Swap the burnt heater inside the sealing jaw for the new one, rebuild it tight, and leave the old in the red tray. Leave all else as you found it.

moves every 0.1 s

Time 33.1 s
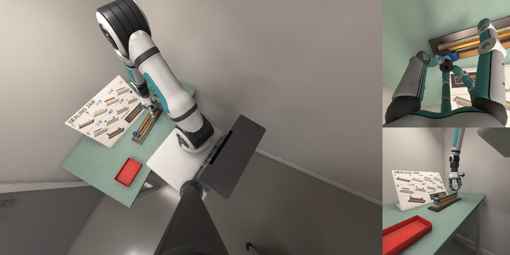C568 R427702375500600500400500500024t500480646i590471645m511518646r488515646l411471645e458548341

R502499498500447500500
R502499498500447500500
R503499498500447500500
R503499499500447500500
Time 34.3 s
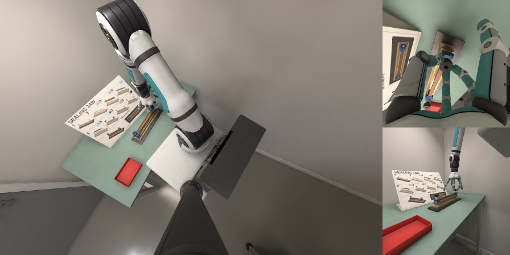C568 R427702375500600500552500415024t500479646i589471645m512516645r489515646l411471645e458548341

hold
Rt500505498m497496498r505497498
Rt500501499m499499499r501499499
R502499500499502500500t500499500m501500500r500501500
R502499500500504500500m501501500r500501500
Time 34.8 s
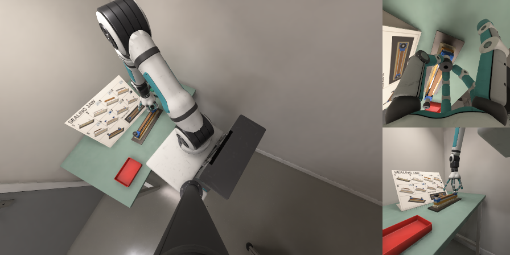C568 R427702375500600500551500414026t500478646i589471645m513517646r488516646l411471645e458548341

R502499500500509500500r500501500
R501499500500516500500t500499500m501501500r500501500
R501500500500531500500t500498500m501502500r499502500
R501500500500545500500t500498500
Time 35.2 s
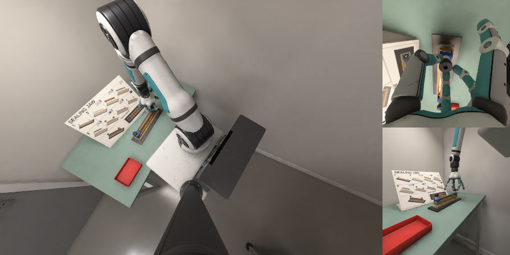C568 R427702375500600500519500402030t500476646i589471645m514518646r487517646l411471645e458548341

R501499499500552500500t500498499
R501499500500553500500t500500499
R501499500500553500500i502500499l498499499
R501499500500553500500t500500501i512496494m501501501r498502500l488496493
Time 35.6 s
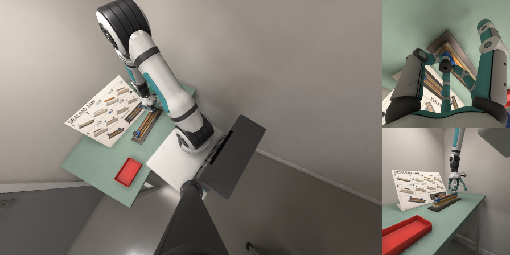C568 R427702375500600500444500417031t500475645i590471645m514519646r487518646l410471645e458548341

R501499500500553500500i516495491l487496492
R501499500500553500500i512496492r498502500l488496492
R501499500500553500500i509497493m500501500l491497494
R501499500500553500500t500499500i508497494m500501500l491497493
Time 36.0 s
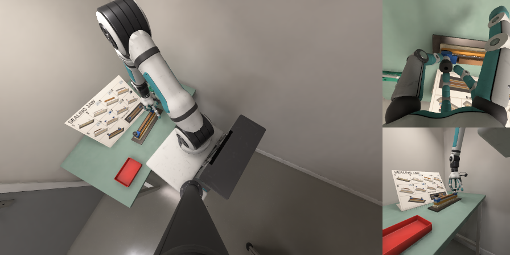C568 R427702375500600500402500480034t500475647i605466635m515520646r485520646l395466636e458548341

R501499499500553500500i507497494l493498495
R501499499500553500500i505498496l494498495
R501500500500553500500i503499497
R501500500500553500500m500501500l498499498
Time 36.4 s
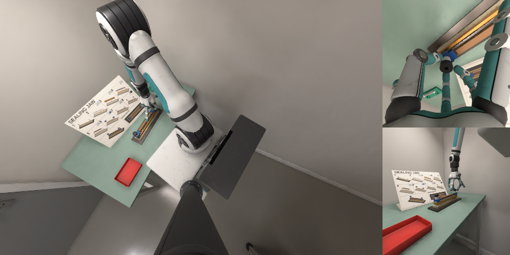C568 R427702375500600500417500555036t500474647i612463630m515520646r485521646l389464630e458548341

R501499500500553500500
R501499500500553500500
R501499500500553500500
R501499500500553500500i503499498
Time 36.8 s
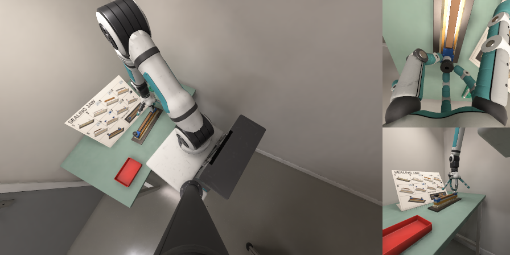C568 R427702375501600500480500598036t500474647i609464633m515521646r485521646l388463629e458548341

R501499500500553500500
R501499500500553500500i504499496
R501499499501553500500
R501499499501553500500
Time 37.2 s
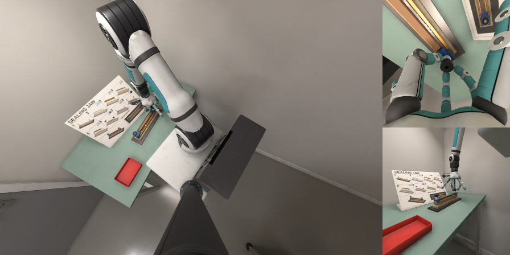C568 R427701374501600500555500584036t500474647i613463629m515521646r485521646l388463629e458548341

R501499500500553501500
R501500500500553501500
R502500500500553500500
R501499500500552500500
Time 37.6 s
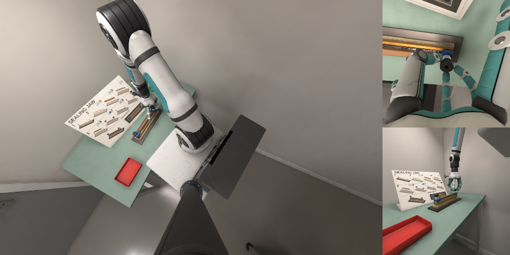C568 R427702375500600500598500520036t500474647i613463629m515521646r485521646l388463629e458548341

R501499500500552500500
R501499500500553500500
R501499499500553500500
R501499500500539500500
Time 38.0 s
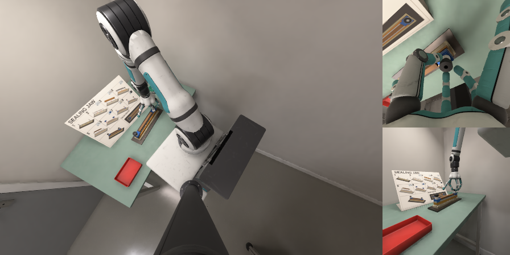C568 R427702375500600500585500448036t500474647i613463629m515521646r485521646l388463629e458548341

R501499500500518500500
hold
hold
Rt500502500m499498500r501499500
Rt500505500m498496500r503496500
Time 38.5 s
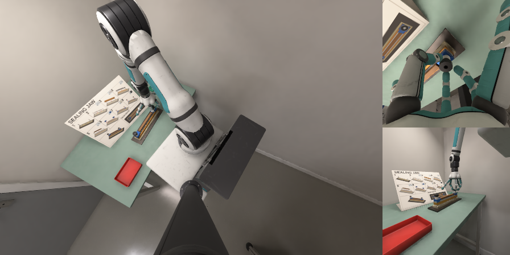C568 R427701375500600500581500441034t500475647i613463629m514520646r485520646l388463629e458548341

R501499499500498500500
R501499499500496500500t500505500m497496500r503496500
R501500499500491500500t500502499i499500501m499499499r501499499
R502500499500484500500t500505497i497501503m498498498r502498498l502501502
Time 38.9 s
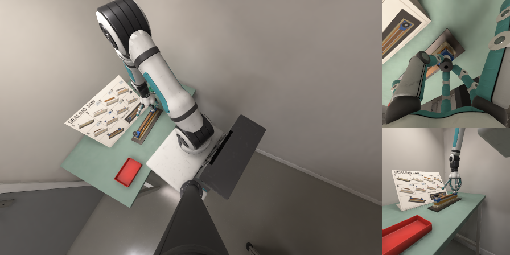C568 R427702375500600500586500449027t500478647i613463629m512517646r487517646l388463629e458548341

R502499499500469500500t500508495i494502505m497495496r504496496l506502505
R501499500500456500500t500510495i494502505r504495497
R501499499500449500500i494502505m497495498l506502505
R502499499500447500500i494502505l506502505
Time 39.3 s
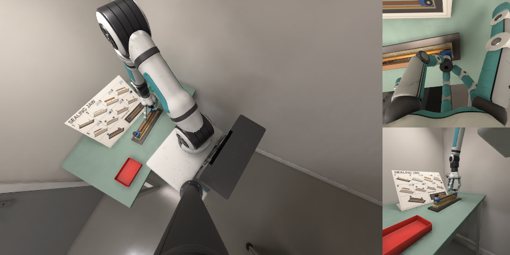C568 R427702375500600500599500511025t500479646i606466635m512517645r489516645l394466635e458548341

R502499499500446500500i494502505l506502505
R501499499500447500500i494502504m497494497r502495498l506502504
R501499499500447500500i494502504l506502504
R502499499499447500500i494502504l506502504
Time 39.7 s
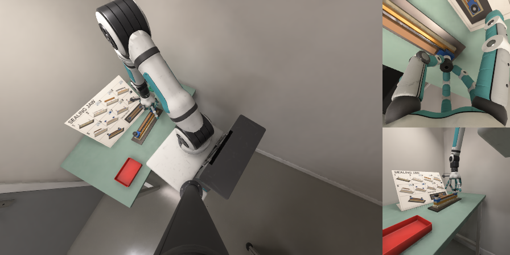C568 R427702375500600500563499578025t500479646i599468640m512517646r489517645l401468640e458548341

R502499499499447500500t500508496i493502504l507502504
R501499499500447500500
R501499499500447500500
R502499499500447500500i496501502r503494497l503501502
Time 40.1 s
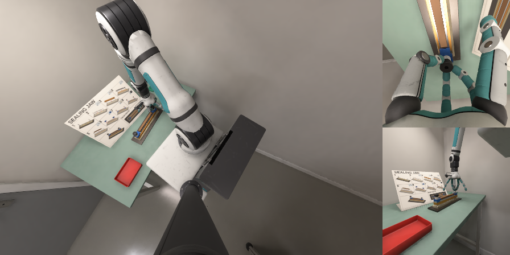C568 R427701375500600500489500599025t500480646i593470643m511517646r488517646l407470643e458548341

R502499499499447500500
R502499499499447500500
R502499499500447500500i498501501m498492497l501500500
R502499499500447500500
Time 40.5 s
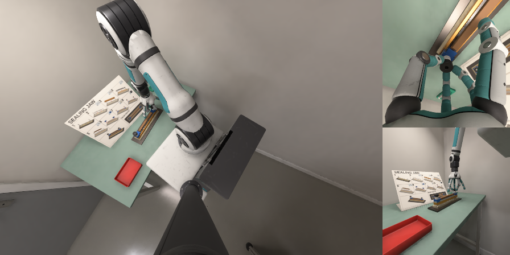C568 R427701375500600500422500563025t500480646i590470645m511517646r488517646l409470645e458547341

R502499498500447500500
R502499499500447500500l501501500
R502499499500447500500
R502499499500447499500
